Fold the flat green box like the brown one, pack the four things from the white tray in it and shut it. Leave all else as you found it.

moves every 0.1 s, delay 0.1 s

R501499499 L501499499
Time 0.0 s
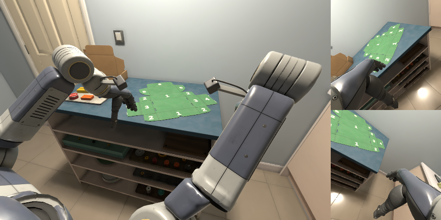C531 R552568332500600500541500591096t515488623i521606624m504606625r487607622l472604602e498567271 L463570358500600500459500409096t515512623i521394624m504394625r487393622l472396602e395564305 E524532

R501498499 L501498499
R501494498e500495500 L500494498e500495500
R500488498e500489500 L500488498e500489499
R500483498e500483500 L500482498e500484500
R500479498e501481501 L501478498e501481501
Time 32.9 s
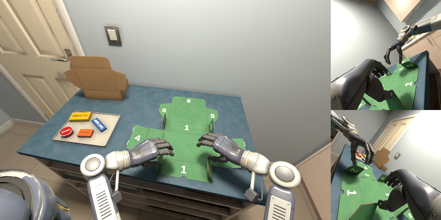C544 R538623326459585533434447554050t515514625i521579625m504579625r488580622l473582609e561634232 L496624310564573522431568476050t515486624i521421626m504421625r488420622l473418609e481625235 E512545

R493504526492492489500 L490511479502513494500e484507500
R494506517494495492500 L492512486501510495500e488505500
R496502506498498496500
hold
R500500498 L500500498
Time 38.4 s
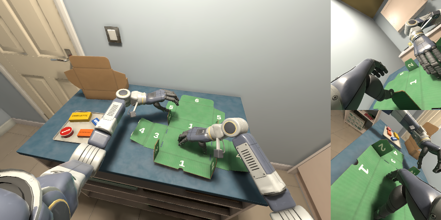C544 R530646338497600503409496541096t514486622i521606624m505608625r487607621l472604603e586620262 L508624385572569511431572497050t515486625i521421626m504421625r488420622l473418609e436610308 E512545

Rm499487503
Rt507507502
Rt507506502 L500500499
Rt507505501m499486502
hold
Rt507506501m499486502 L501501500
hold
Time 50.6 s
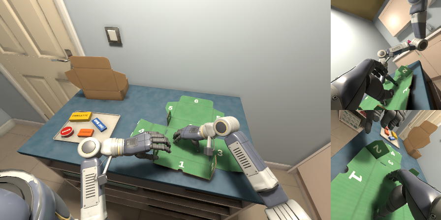C544 R524646341497600503411496545096t515487623i521606624m505606626r487607621l472604603e583620267 L495619317571569510431572491050t515486625i521421626m504421625r488420622l473418609e456634247 E512545

L490518506500510494500
L492515507500509494500
Rm497502501 L496511509500507495500
Rt502505501 L499507511500505495500
L503503515500504496500
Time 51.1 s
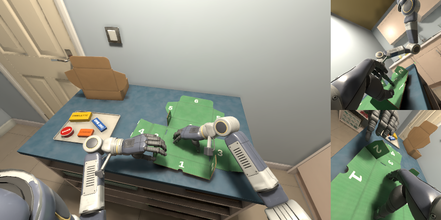C544 R524646341497600503411496545096t515487622i521606624m504606626r487607621l472604603e583620266 L492627319579561497439580502050t515486625i521421626m504421625r488420622l473418609e448635254 E512545

Rm496502501 L506501521500503497500
Rt502505501m496502501 L509495528499506497500
R499520500t502506501 L512489534499508497500
L515494539500508498500t496502499
Rt503504501 L515502539500508498500t495502499e478482551
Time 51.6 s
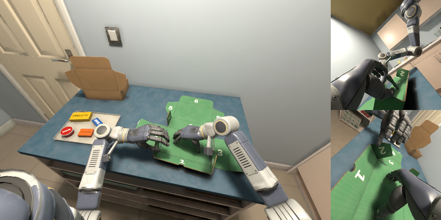C544 R524646341498600503411497545096t514489623i521606624m503608625r487607621l472604603e583620268 L497623331581557488444582508047t519483625i521421626m504421625r488420622l473418609e434631273 E512545

L513509532500506499500t494504499
Rm499500502 L509512522500504500500t493506500
Rm499500502 L504504502500500500500t495508500
L498495483500496499500t497509500
Rm498500502 L492495467500492499500t499508500
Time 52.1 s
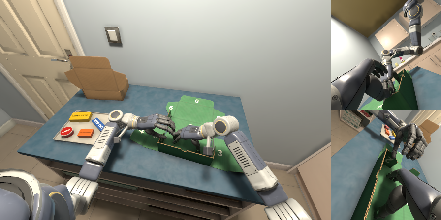C544 R524646341498600503411497545096t516488622i521606624m504607625r487607621l472604603e583620267 L501624339581557483445582512046t512482624i521421626m504421625r488420622l473418609e431628280 E512545

Rm498499502 L490498461500491500500t500507501
L494489477t501507501
L499476500499500500500t502504501
Rm499499503 L503482524500504503500t503497500
L507495540500506505500t502495500e474480552
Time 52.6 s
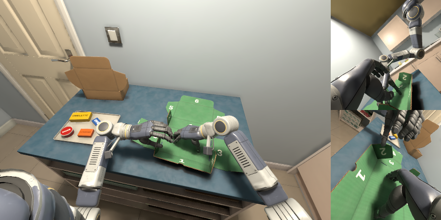C544 R524646341498600503411497545096t515488622i521606624m503607625r487607621l472604603e583620267 L499616330581557490443582508054t513490625i521421626m504421625r488420622l473418609e433631273 E512545

Rm499498503 L510502549501505506500e479474558
L512504552501503507500
Rm499498502 L514503552502500506500
L515503551502497504500
Rt501504501 L514503549502495503500
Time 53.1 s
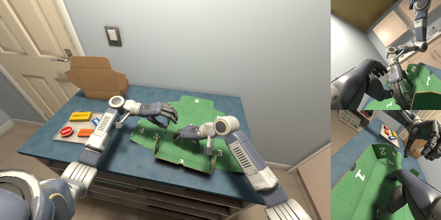C544 R524646341498600503411497545096t516488623i521606624m504607625r487607621l472604603e583620266 L505617356573566486435575513050t515486625i521421626m504421625r488420622l473418609e430616301 E512545

L513504549503493503500
L513506548503492502500e515475528
L513508546503492501500e517475526
L512515545503490501500
Rt500504501m499498502 L511521542502489500500
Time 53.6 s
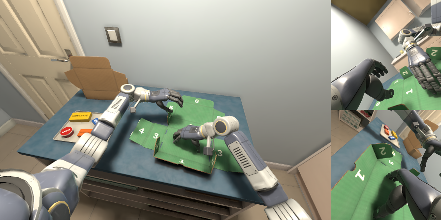C544 R524646341498600503411497545096t516488623i521606624m504607625r487607621l472604603e583620266 L513619381572569498431572508050t515486625i521421626m504421625r488420622l473418609e440602317 E512545

L507517527501492500500
L502509510
hold
hold
hold
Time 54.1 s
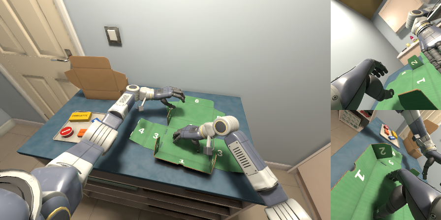C544 R524646341498600503411497545096t516487622i521606624m504607625r487607621l472604603e583620266 L516624391572569506430572503050t515486625i521421626m504421625r488420622l473418609e445599319 E512545

hold
Rt499505501
L499502500
hold
Rm498498503 L499501501
hold
Rm498497503
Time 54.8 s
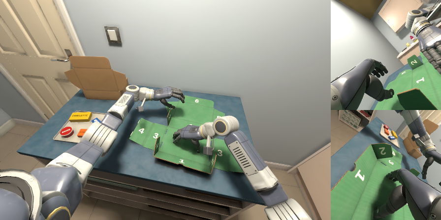C544 R524646341498600503411497545096t515488623i521606624m504607625r487607621l472604603e583620266 L516624391572569506430572503050t515486625i521421626m504421625r488420622l473418609e444599319 E512545

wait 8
Rm499496502
hold
hold
Rt499505500
hold
hold
hold
hold
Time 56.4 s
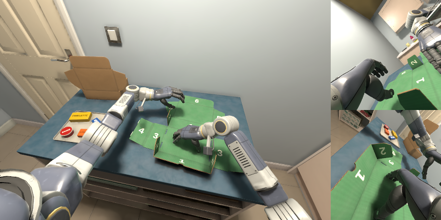C544 R524646341498600503411497545096t515487622i521606624m504607625r487607621l472604603e583620267 L516624391572569506430572503050t515486625i521421626m504421625r488420622l473418609e444599319 E512545

Rm499495503
hold
Rt498505501
hold
hold
Rm499495503
hold
hold
Rm499495503
hold
hold
hold
Rm499494504
hold
hold
Rm499494503
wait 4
Rm499494502
hold
hold
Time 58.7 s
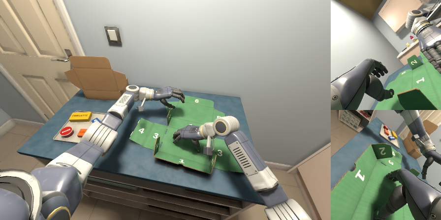C544 R524646341498600503411497545096t515487622i521606624m504607625r487607621l472604603e583620266 L516624391572569506430572503050t515486625i521421626m504421625r488420622l473418609e444599319 E512545

hold
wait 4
L501519505500494500500
L502534507500489500500
L501528500500495500500
L498512492501503499500
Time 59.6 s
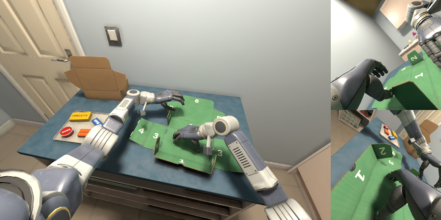C544 R524646341498600503411497545096t515487622i521606624m504607625r487607621l472604603e583620266 L516633392571569512430572496050t515486625i521421626m504421625r488420622l473418609e445604316 E512545

L496503487502507498500
Rm499493503 L495500486503508498500t502501500
L495497487503507497500t506502500
L494494487503506495500t509504500
Rt497506501 L493492486503504493500t511505501
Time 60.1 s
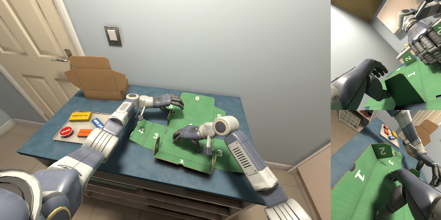C544 R523646341498600503411497545096t515487622i521606624m504607625r487607621l472604603e583620266 L514631385576564507435575510045t508481623i521421626m504421625r488420622l473418609e444604316 E512545

L492491484503503491500t512506501
L492490480504502492500t514506501e485520481
L492489476505501494500t515506501
L490492470506500495500t515507501
L489496464506500495500t514507500
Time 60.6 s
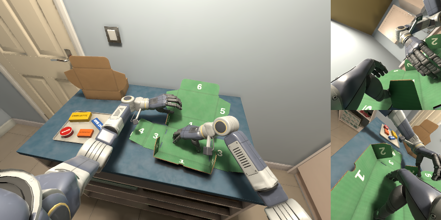C544 R524646341498600503411497545096t515487622i521606624m504607625r487607621l472604603e583620266 L511623375584553511446581522046t514482624i521421626m504421625r488420622l473418609e437614305 E512545

L490503462506500496500t512508500
R501519498m499493504 L491509466506501496500
R501516498 L493512477503503497500t506508500
R501508498 L496513488500504499500t504508500
R503490499496501496500m500492503e506491509 L499511496t503508500l499501500
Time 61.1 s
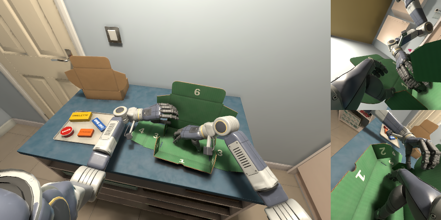C544 R524646340498600502411497545096t513490622i521606624m503608626r487607621l472604603e583620266 L506624361587547514451582531045t518481624i521421626m504421625r488420622l473418609e435623292 E512545

R508469498497504497500t500500501m501492502e510486512 L500509498t504511500
R517455495500507500500t502497501m501499499e513488506 Lt503514501
R524455491501507503500t502496500m501505497 Lt503517501
R529462488503503507500m500506497 Lt502518501
R529469485505497510500t501499500m500504498 Lt503518500
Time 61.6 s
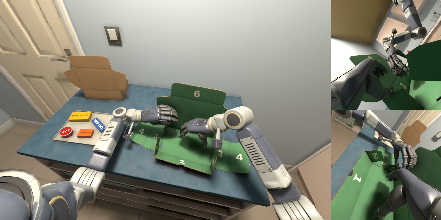C544 R534626336494600503415493553096t514488623i521606624m504604626r487607621l472604603e590616265 L506625360587548513451581531044t517480624i521421626m504421625r488420622l472418609e435624291 E512545

R527476483507493512500 Lt503518500
R524482483507491512500 Lt503519499
R514491489504493508500 Lt502520499
R504498497 L501508499t502520499
Lt502520499
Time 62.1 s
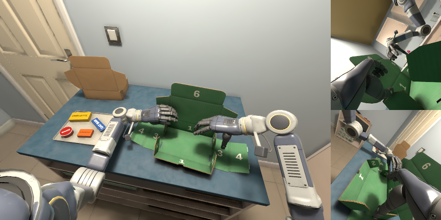C544 R543618330477597511413475542096t515488623i521606624m504606625r487607621l472604603e591620257 L506625360587548513451581531046t516482624i521421626m504421625r488420622l472418609e435624291 E512545

Lt503520499
Lt503521499
hold
R500501501 Lt503521498
R500502501 Lt503521498
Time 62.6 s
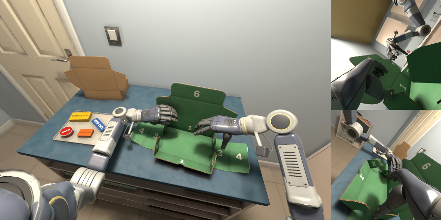C544 R543618331478597511413475542096t515488623i521606624m504606625r487607621l472604603e591619257 L506624360587548513451581531048t515484625i521421626m504421625r488420622l472418609e435624291 E512545

hold
Lt503522498
Lt503521498
hold
Lt504519498
Lt504517498
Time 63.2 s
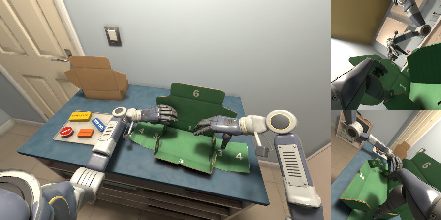C544 R543618331478597511413475542096t515488623i521606624m504606625r487607621l472604603e591620257 L506624360587548513450581531048t515484624i521421626m504421625r488420622l472418609e435624292 E512545

Lt505515498
Lt505514498
Lt505515498
Lt505516499
Rt509505502i500504498m500502500
Rt540529500i502512494m500509499r500505499l500501499
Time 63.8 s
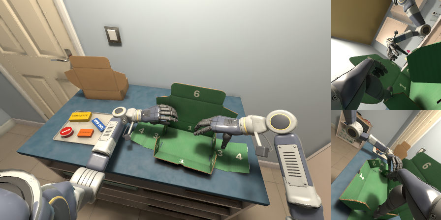C544 R543618331478597511413475542096t515488623i521606624m504606625r487607621l472604603e591620257 L506625360587548513450581531042t516478622i521421626m504421625r488420622l472418609e435624291 E512545

Rt558560485i504528483m500525493r499512496l497506496
Rt547583465i505535474m501537484r497526487l493513490
Rt505586453i504528476m501534480r496525485l490516486
Rt483558465i502513487m501517488r496522484l491514487
Rt479529483i501505494m500508492r498512489l495508492
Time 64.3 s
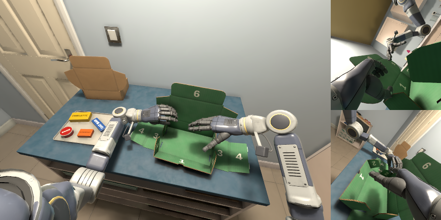C544 R543618331478597511413475542043t573586585i526639602m504648608r484635607l464615594e591620257 L506625360587548513450581531042t516478622i521421626m504421625r488420622l472418609e435624291 E512545

Rt491509494i501503496m500504496r499506493l497504495
Rt494504498r500502497l499502497 Lt505518500
R505506491504499502500t496502500l499502497
R512513477511497505500t497501500
R515519469515496506500
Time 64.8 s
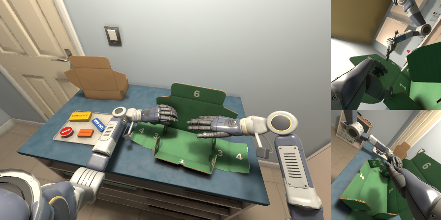C544 R545621326474595518413469538028t556604575i526640601m505653602r483642602l461620589e587624249 L506625360587548513450581531042t517478622i521421626m504421625r488420622l472418609e435624291 E512545

R514523469515497506500 Lt504518500
R510527477511497505500
R505531487506497503500 Lt504518500
R502536495502498501500
R499538500499499501500 Lt503517500
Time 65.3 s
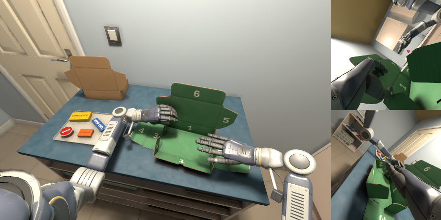C544 R550634317465588533414456527028t555604575i527640601m505653602r483642602l461620589e566634233 L506625360587548513450581531043t516479622i521421626m504421625r488420622l472418609e435624292 E512545

R500530507497499501500
R503518514495498501500
R506509521492496502500e541490518
R507505525489494503500
R507507526487494503500
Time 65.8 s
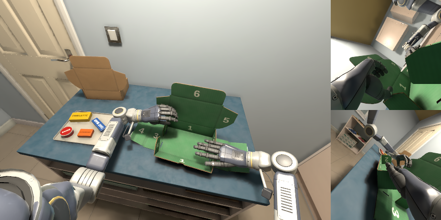C544 R551645324460589519414456527027t556604573i527640601m505653602r483642602l461620589e579630240 L506625360587548513450581531043t515479622i521421626m504421625r488420622l472418609e435624292 E512545

R506511524488494503500t498500502 Lt503517499
R504514518490495503500
R502515511492496502500
R497513504494497501500
R494513499495498501500t500498503
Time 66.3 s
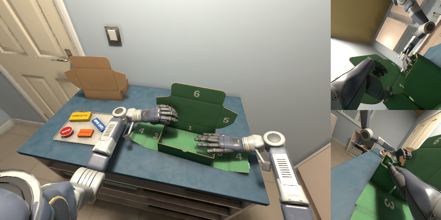C544 R553649331454589501414455526026t554605573i527640601m505653602r483642602l461622587e588623254 L506625360587548513450581531042t514478621i521421626m504421625r488420622l472418609e435624292 E512545

R494513498495499500500t501498503
Rl498501498
Rl498501497
Rt502497503
Rl498501497 L501509502
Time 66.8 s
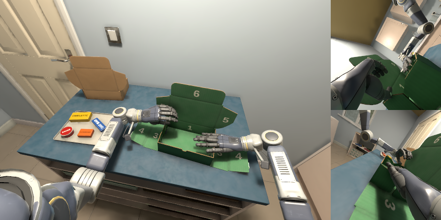C544 R552649331453588500415455527026t554605573i527640601m505653602r483642602l461622586e588623254 L506625360587548513450581532043t514479621i521421626m504421625r488420622l472418609e435624292 E512545

R496513499496499499500t503497504l498501497 L501496498497499503500
Rl498501497 L500479493496498509500e490501494
Rt504496504l498501497 L490475494496496512500
Rl498501497 L475485499494494512500t498495502
Rl498502496 L462496505492492510500t497490503
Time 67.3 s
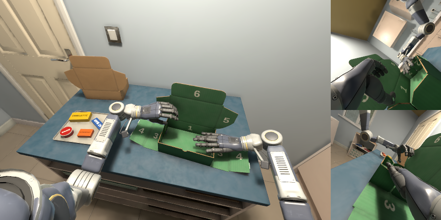C544 R552648331453588500415455526027t554605574i527640601m505653602r483642602l460624584e588623253 L501618358577563514436573523058t517494622i521421626m504421625r488420622l472418609e430624289 E512545

Rt504496503l498502496 L454501509492492509500
Rt504496503l498502495 L449504512491492507500
Rl498501496 L449506513490492505500e481492500
Rt503497504i500503496l498501495 L450510513490493503500
Rt504496504l498502495 L451514514489494501500
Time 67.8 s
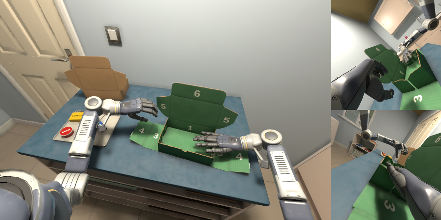C544 R552649331453588499415455527027t554604574i527640601m505653602r483642602l459628579e589622254 L474621364567573513426567500049t515485624i521421626m504421625r488420622l472418609e421620288 E512545

Rt503497504l498501496 L461523512491493500500
Rt505496504l499499499 L474533508495492500500
Rt504496505l500497503 L489535502498494499500
L503532497500497499500
R498511497t503495506l500498504 L515524494501500499500
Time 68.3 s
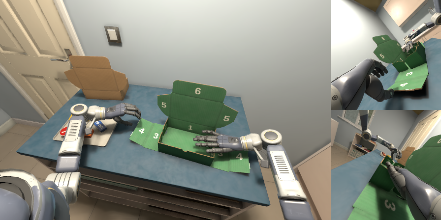C544 R552649331453588497415455528028t557604573i526640601m505653602r483642601l458627576e589622254 L461635367567573513428568486049t515485624i521421626m504421625r488420622l472418609e421621286 E512545

Rl501498504 L522513491501502499500e507507493
Rl501498505 L524500491500503500500e505505495
Rt501496505l501497505 L523489492500504501500e503502498
L523475492499507504500
Rl500497504 L525462491499511508500
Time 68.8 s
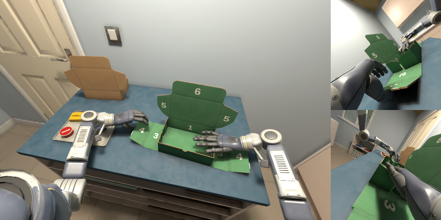C544 R552649331453588497415455527028t556603575i526640601m505653602r483642601l460625581e589622254 L474635362566574508426567491050t514486624i521421626m504421625r488420622l472418609e423623285 E512545

Rt502497504l500498504 L530459489500514509500t501499501
Rt501497504l500498504 L536465486500515509500
Rt501497504 L539477485500515510500
Rl500497504 L540487484501516510500t503496500
Rl500496505 L540494484501514509500e507486522
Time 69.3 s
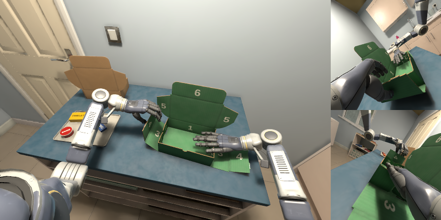C544 R552648331453588498415455527028t554604575i526640601m505653602r483642601l460624583e589622254 L489620356553585494416553511051t513487625i521421626m504421625r488420622l472418609e424615298 E512545

L539498484501511508500t504497500
Rt503497503l499496504 L535505486501507505500
L529512489t504499500
L514511495t503500500
Rt504497503l498498502 L497505502499499498500t503499500
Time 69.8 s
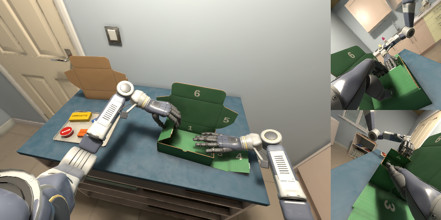C544 R552649331453588498415455527028t555604575i526640601m505653602r483642601l461621587e588622254 L506621349542590489414544525050t515486624i521421626m504421625r488420622l472418609e428613303 E512545

L478498508499498497500
L461491513499498497500t502501500
Rt503496504l499499502 L452486514497501498500t500502500e482487504
L450483510496505500500t499502500e482480511
Rl499499501 L451487509495506501500t498501500e485479512
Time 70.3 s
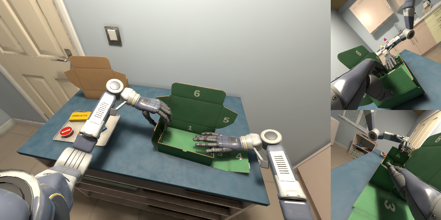C544 R552649331453588499415455526028t555604575i526641601m505653602r483642601l460623586e589622254 L489616353545588485415547524049t517485624i521421626m504421625r488420622l472418609e421608304 E512545

Rt503497503l498499501 L453493510495506501500e486477513
Rl498498502 L454500512495505502500e483472513
Rl498499500 L454506514495503502500t499500500e482468514
Rl499499501 L467506511496502502500e488475509
Rt503497503l499499500 L487503504
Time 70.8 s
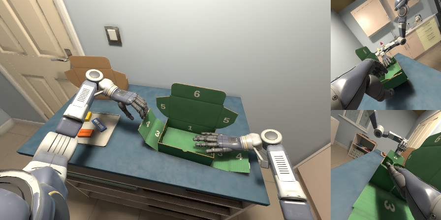C544 R552648331453588499415455526028t556604574i526641601m505653602r483642601l460623586e589622254 L463615359541587473416548527049t515485624i521421626m504421625r488420622l472418609e413594310 E512545

hold
L502500499
Rt503496504l499498502
L501500500
Rt502496504 L500506500
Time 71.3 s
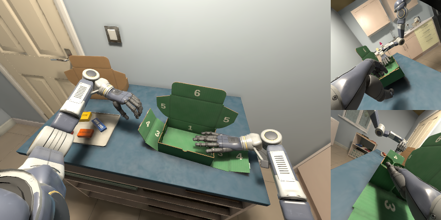C544 R552648331453588498415455527028t556604574i526641601m505653602r483642601l460623585e589622254 L462615360540587473416547527049t515485624i521421626m504421625r488420622l472418609e413594310 E512545

L499523501
Rt502497504l500498503 L500537500499500499500
Rt506496503 L505536498499500497500
Rt505496503 L514525495499500496500
Rt503497503l499499502 L527511491499500495500
